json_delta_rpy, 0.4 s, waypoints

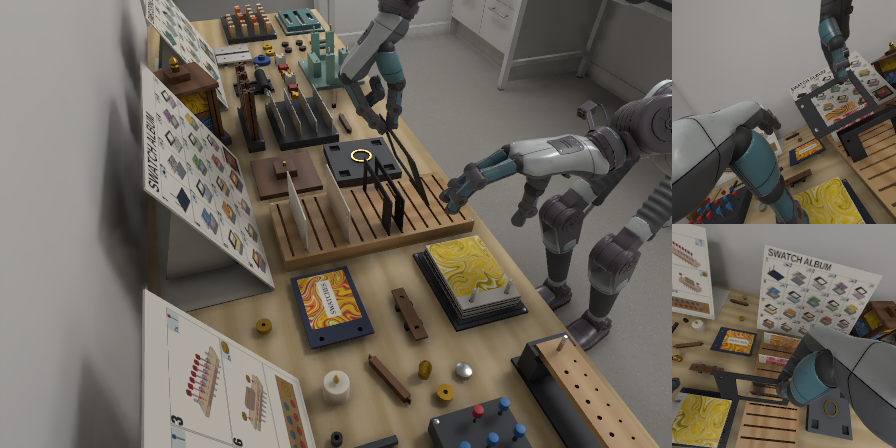R 850 -11 235, -21 34 -92, 86 -38 -34, 0, tips 21 50 152, 25 67 154, 9 56 79. L 788 196 169, 48 -16 -86, -86 12 -50, 119, tips 21 23 147, 30 -139 148, 6 -139 149. Base. Camera 1244 590 650, -33 -66 -67, -89 45 -1

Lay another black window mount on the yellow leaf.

{"right": {"position": {"x": 24.5, "y": 69.5, "z": -9.4}, "rotation": {"roll": 2.8, "pitch": 11.9, "yaw": -0.5}, "thumb": {"thumb_x": 2.1, "thumb_y": 15.0, "thumb_z": -5.4}, "index": {"index_x": 2.8, "index_y": -14.8, "index_z": -5.7}, "middle": {"middle_x": 0.0, "middle_y": 0.1, "middle_z": 0.0}}, "left": {"position": {"x": 1.8, "y": -2.1, "z": 39.1}, "rotation": {"roll": -0.1, "pitch": -17.9, "yaw": 1.4}, "thumb": {"thumb_x": 0.0, "thumb_y": 0.1, "thumb_z": 0.0}, "index": {"index_x": 0.7, "index_y": 0.1, "index_z": -0.1}, "middle": {"middle_x": 0.1, "middle_y": 0.0, "middle_z": 0.0}}, "base": {"forward": -0.2, "left": 0.1, "turn_left": 0.0}}
